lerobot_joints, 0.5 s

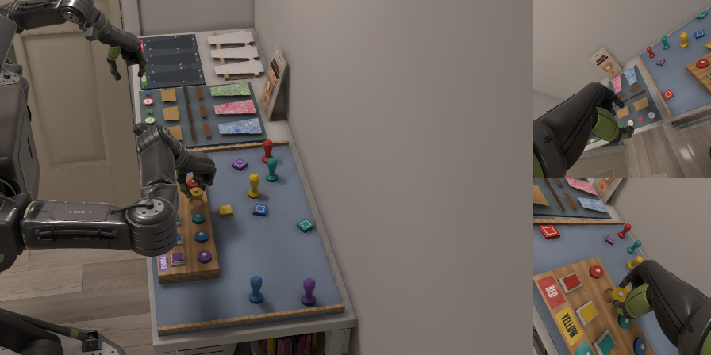R joints 91 17 -94 106 -124 69 -113, 459 66 883, 1 0 -100, 87 50 0, 15, tips 15 25 124, 15 66 126, 7 45 63, -10 42 56, -22 42 51. L joints 76 103 -45 134 90 -82 41, 323 385 1029, 0 -1 -100, -99 -13 0, 26, tips 15 -18 125, 15 -76 126, 6 -43 74, -10 -40 66, -22 -39 59. Torso joints 333. Base. Camera 368 -1354 2046, 14 77 -62, 98 -17 1
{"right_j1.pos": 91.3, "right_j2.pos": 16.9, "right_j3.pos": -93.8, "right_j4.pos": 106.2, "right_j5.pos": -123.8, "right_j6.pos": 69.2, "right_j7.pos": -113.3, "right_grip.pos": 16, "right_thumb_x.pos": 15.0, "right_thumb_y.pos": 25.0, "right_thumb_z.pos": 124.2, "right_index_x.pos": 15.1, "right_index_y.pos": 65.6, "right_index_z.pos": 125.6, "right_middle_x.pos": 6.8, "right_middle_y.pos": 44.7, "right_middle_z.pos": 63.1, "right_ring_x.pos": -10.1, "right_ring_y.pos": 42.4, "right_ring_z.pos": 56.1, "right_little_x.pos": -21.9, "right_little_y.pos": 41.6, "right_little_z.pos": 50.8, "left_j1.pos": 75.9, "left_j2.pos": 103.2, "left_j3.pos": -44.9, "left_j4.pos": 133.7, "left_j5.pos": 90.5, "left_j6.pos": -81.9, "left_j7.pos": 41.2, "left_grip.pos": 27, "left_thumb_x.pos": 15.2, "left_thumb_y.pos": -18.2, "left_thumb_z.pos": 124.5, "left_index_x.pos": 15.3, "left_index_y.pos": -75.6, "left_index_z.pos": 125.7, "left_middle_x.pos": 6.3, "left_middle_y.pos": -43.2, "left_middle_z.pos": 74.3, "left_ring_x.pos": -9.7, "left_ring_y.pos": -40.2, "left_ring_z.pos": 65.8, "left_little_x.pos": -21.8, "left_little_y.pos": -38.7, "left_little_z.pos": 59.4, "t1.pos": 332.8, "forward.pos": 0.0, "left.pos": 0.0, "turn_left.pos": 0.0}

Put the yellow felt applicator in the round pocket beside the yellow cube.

{"right_j1.pos": 89.7, "right_j2.pos": 15.9, "right_j3.pos": -94.8, "right_j4.pos": 105.3, "right_j5.pos": -126.1, "right_j6.pos": 68.0, "right_j7.pos": -112.7, "right_grip.pos": 0, "right_thumb_x.pos": 16.9, "right_thumb_y.pos": 40.6, "right_thumb_z.pos": 120.0, "right_index_x.pos": 17.6, "right_index_y.pos": 50.3, "right_index_z.pos": 121.0, "right_middle_x.pos": 6.8, "right_middle_y.pos": 44.8, "right_middle_z.pos": 63.1, "right_ring_x.pos": -10.3, "right_ring_y.pos": 41.9, "right_ring_z.pos": 56.4, "right_little_x.pos": -21.4, "right_little_y.pos": 41.3, "right_little_z.pos": 51.1, "left_j1.pos": 75.9, "left_j2.pos": 103.2, "left_j3.pos": -44.9, "left_j4.pos": 133.7, "left_j5.pos": 90.5, "left_j6.pos": -81.9, "left_j7.pos": 41.2, "left_grip.pos": 28, "left_thumb_x.pos": 15.2, "left_thumb_y.pos": -17.6, "left_thumb_z.pos": 124.5, "left_index_x.pos": 15.3, "left_index_y.pos": -75.4, "left_index_z.pos": 125.7, "left_middle_x.pos": 6.3, "left_middle_y.pos": -43.3, "left_middle_z.pos": 74.4, "left_ring_x.pos": -9.8, "left_ring_y.pos": -40.1, "left_ring_z.pos": 65.5, "left_little_x.pos": -21.6, "left_little_y.pos": -38.7, "left_little_z.pos": 59.4, "t1.pos": 332.8, "forward.pos": -0.1, "left.pos": 0.0, "turn_left.pos": 0.0}
